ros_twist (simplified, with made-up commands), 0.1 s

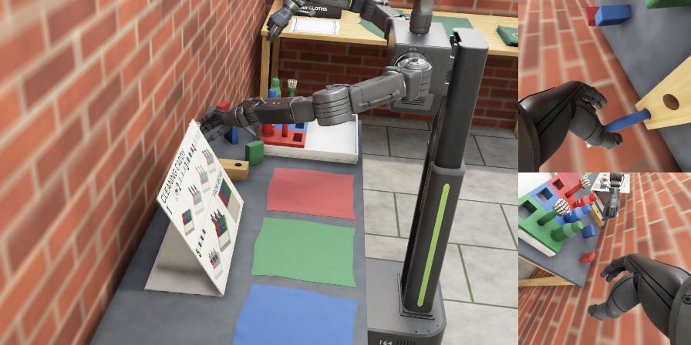R 545 -364 272, 40 -13 -91, 32 95 0, 50, tips 12 8 104, 20 70 106, 6 71 105, -8 34 55, -18 32 50. L 674 231 127, 74 32 -59, -40 92 0, 55, tips 13 -6 104, 17 -75 106, 3 -74 105, -10 -73 102, -22 -71 93. Base. Camera 292 1920 996, 11 -86 -50, -99 -15 4

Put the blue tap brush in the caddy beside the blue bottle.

right_twist: {linear: {x: 0.000, y: 0.000, z: 0.000}, angular: {x: 0.00, y: 0.00, z: 0.00}}
right_gripper: {position: 0.050}
right_thumb: {thumb_x: 0.000, thumb_y: 0.000, thumb_z: 0.000}
right_index: {index_x: 0.000, index_y: 0.000, index_z: 0.000}
right_middle: {middle_x: 0.000, middle_y: 0.000, middle_z: 0.000}
right_ring: {ring_x: 0.000, ring_y: 0.000, ring_z: 0.000}
right_little: {little_x: 0.000, little_y: 0.000, little_z: 0.000}
left_twist: {linear: {x: 0.054, y: 0.019, z: -0.024}, angular: {x: 0.00, y: 0.00, z: 0.00}}
left_gripper: {position: 0.052}
left_thumb: {thumb_x: 0.000, thumb_y: -0.024, thumb_z: 0.000}
left_index: {index_x: 0.010, index_y: -0.012, index_z: 0.001}
left_middle: {middle_x: 0.000, middle_y: 0.000, middle_z: 0.000}
left_ring: {ring_x: 0.000, ring_y: 0.000, ring_z: 0.000}
left_little: {little_x: 0.000, little_y: 0.000, little_z: 0.000}
cmd_vel: {linear: {x: 0.000, y: 0.000}, angular: {z: 0.00}}
